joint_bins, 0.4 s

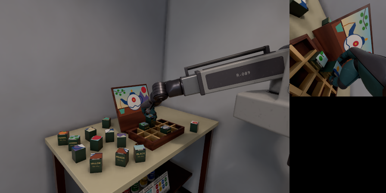R joints -55 72 43 -53 -58 47, 485 380 85, 25 -42 -87, 92 39 8, 37, tips 16 16 122, 24 69 123, 6 69 123, -8 29 64, -17 31 56. Torso joints 690. Base. Camera -277 740 390, 90 -38 -22, -38 -92 4

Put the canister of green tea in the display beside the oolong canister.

130 124 124 124 138 130 61 128 128 128 128 129 128 128 128 128 128 128 128 128 128 128 128 128 128 128
